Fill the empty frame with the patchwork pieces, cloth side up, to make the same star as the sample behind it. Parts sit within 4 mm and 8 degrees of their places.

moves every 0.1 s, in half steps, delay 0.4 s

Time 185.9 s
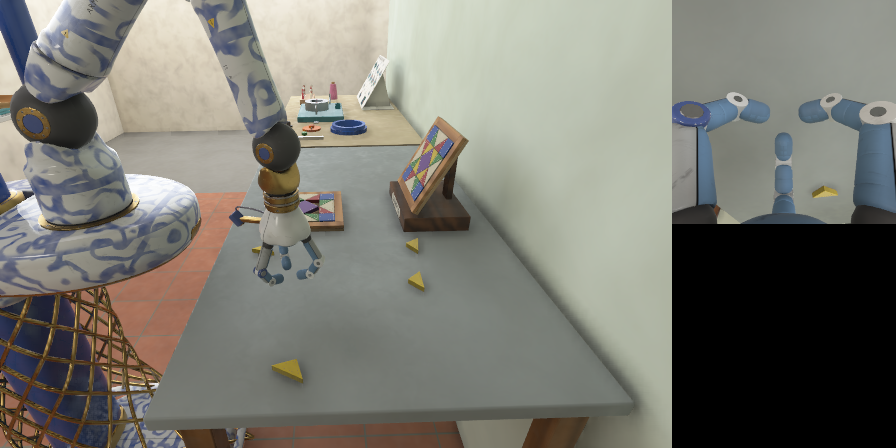C529 R477605388500600501567499574030t500477632i520512632m480511632e444468398

R509500410498480499500
R507500427498482499500
R503504452498486499500
R502506471498490499500
R502506488
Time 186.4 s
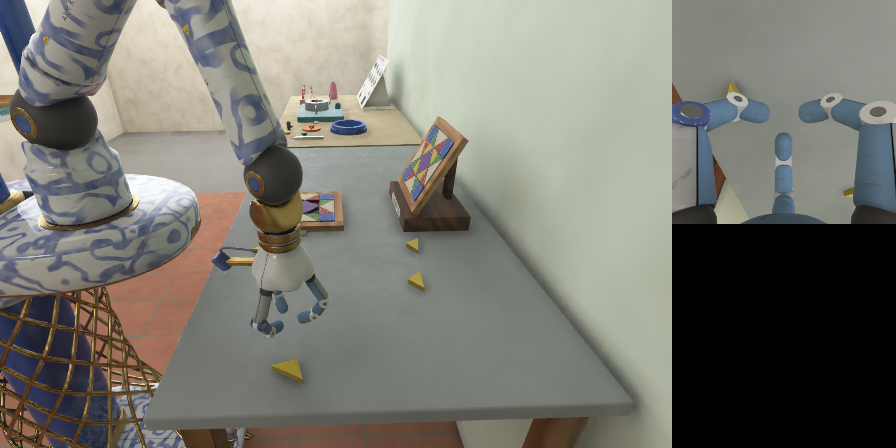C529 R480605359499600501552500585030t500477632i520512632m480511632e444472380

hold
hold
hold
R503514499500504500500
R504530500500506500500
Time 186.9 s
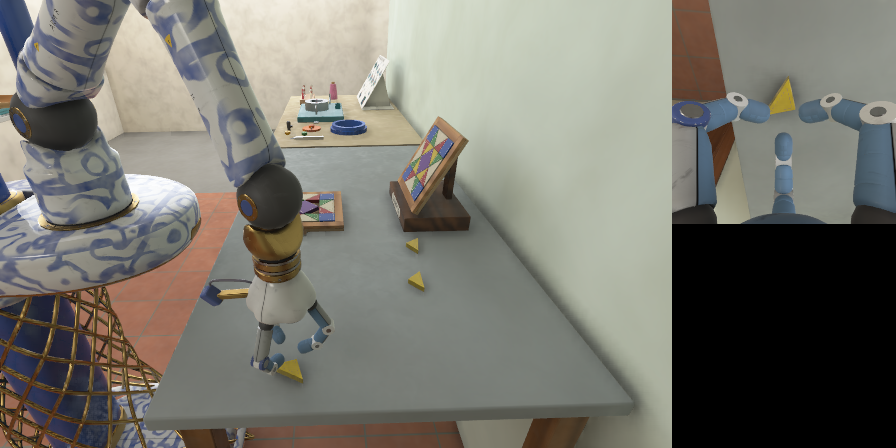C529 R482606346500600500542500591030t500477632i520512632m480511632e444476372

R504536500
R502532501
R500524500
R500516500
hold
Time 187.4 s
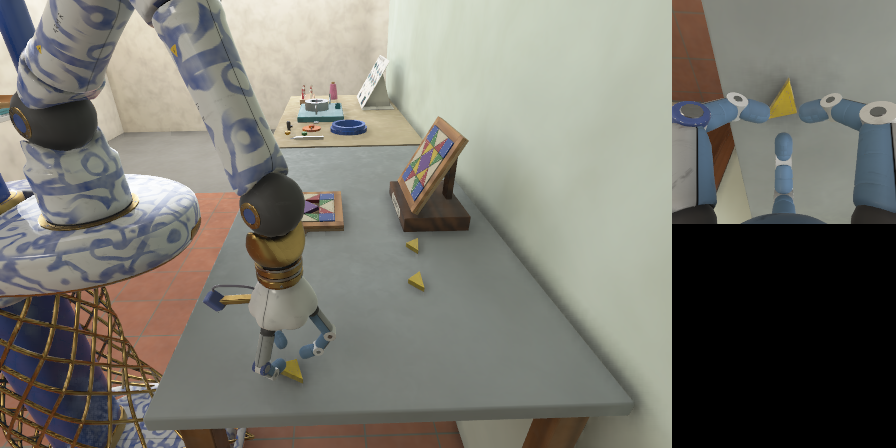C529 R482609346500600500544500590030t500477632i520512632m480511632e446478371

hold
hold
hold
Rt500502500i498499500m502499500
Rt500505500i496497500m504498500
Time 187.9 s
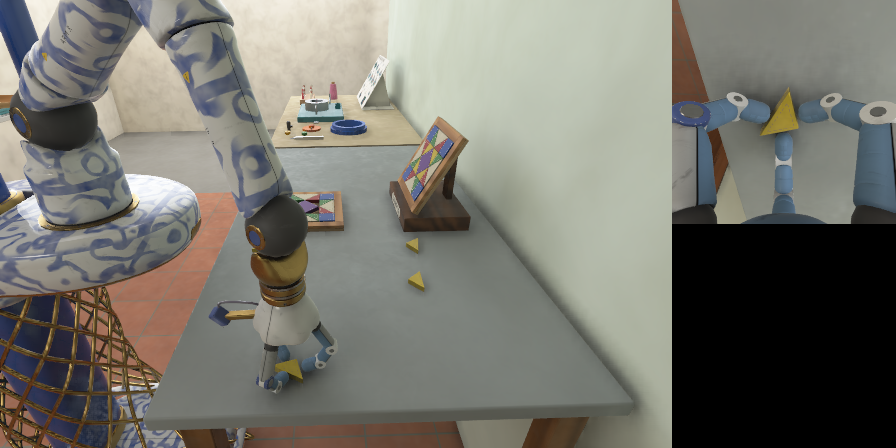C529 R482615346500600500544500590030t500477632i520512632m480511632e449482369

Rm504498500
Ri496497500m504498500
Rt500503500i496498500m504498500
Rt500498500i501500500m502499500
Rt500500499i497499498m502499498
Rt500501499i497498498m503498498
hold
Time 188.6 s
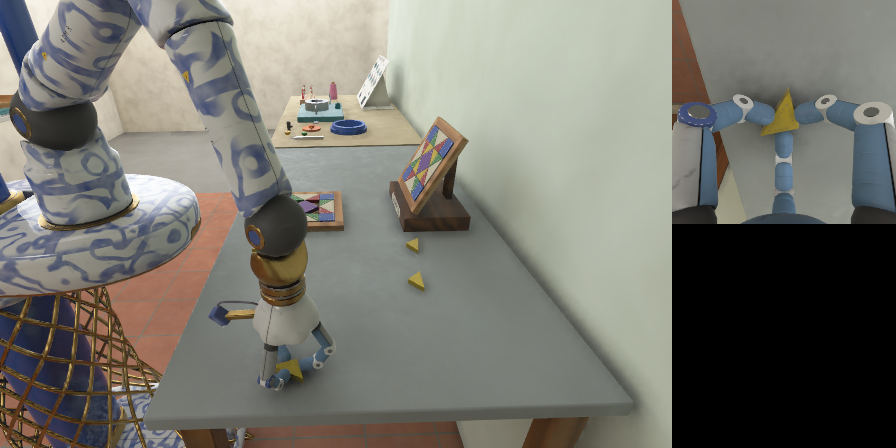C529 R482615346500600500544500590022t500482632i517509633m484509633e449482369

R500496500500502500500
R499488502500504500500
R499476515500512500500
R501468532500522500500m502499499
R502464551500530500500
